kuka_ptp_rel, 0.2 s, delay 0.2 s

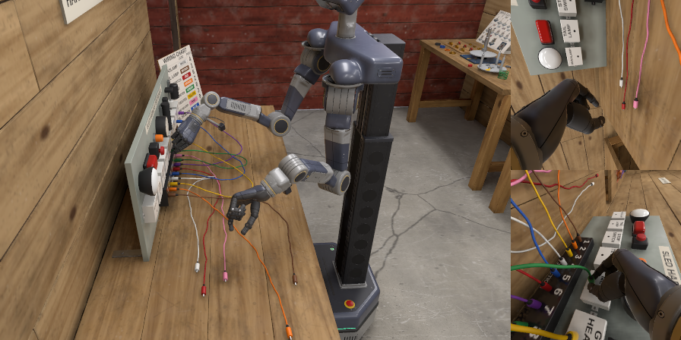R joints -25 39 17 72 23 -64 -100, 653 14 978, 73 -1 -69, 1 100 0, 2, tips 16 34 124, 16 57 125, 7 45 63, -10 43 56, -22 42 51. L joints 72 5 -25 114 27 -64 -88, 420 489 971, 33 69 -64, -90 43 0, 12, tips 15 -27 125, 15 -66 125, 6 -44 75, -10 -40 66, -21 -40 59. Torso joints 635. Base. Camera 424 1415 1733, -5 -85 -52, -100 6 0

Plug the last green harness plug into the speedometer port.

R: PTP_REL {A1 -0.28, A2 -0.45, A3 -0.07, A4 0.72, A5 -0.12, A6 -0.08, A7 0.38}
R: GRIP(0.2)
R: SET_thumb({thumb_x 0.5, thumb_y -7.6, thumb_z 2.6})
R: SET_index({index_x -0.8, index_y 6.4, index_z 2.5})
L: PTP_REL {A1 0.06, A2 -0.06, A3 0.04, A4 0.08, A5 0.08, A6 -0.05, A7 -0.09}
L: GRIP(12.2)
